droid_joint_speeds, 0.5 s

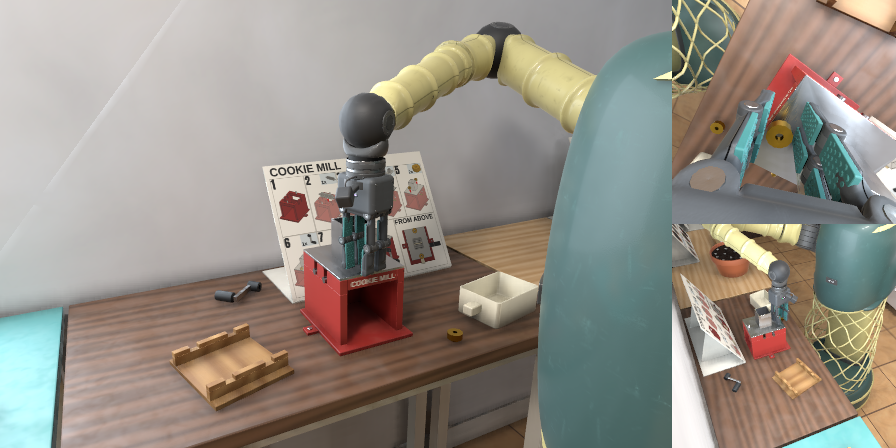R joints 117 43 69 135 103 75 10, 500 -86 159, 1 0 -100, 97 -23 1, 32. Torso joints 584. Base. Camera 116 598 469, 52 -80 -30, -84 -54 -1

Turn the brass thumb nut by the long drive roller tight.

[-0.12, 0.06, 0.14, 0.06, -0.04, 0.10, -1.89, 0.71, 0.001, 0.000, 0.000, 0.000]
